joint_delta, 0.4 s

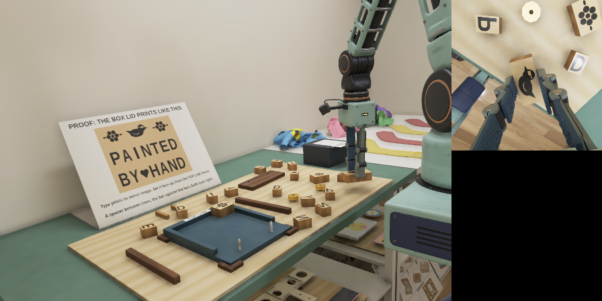R joints 41 17 7 129 -4 34 -84, 331 -209 75, 1 -1 -100, 80 -61 1, 33. Torso joints 295. Base. Camera -134 728 379, 70 -68 -22, -71 -70 -8

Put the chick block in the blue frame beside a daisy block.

R418470542506496529562494 B500500500
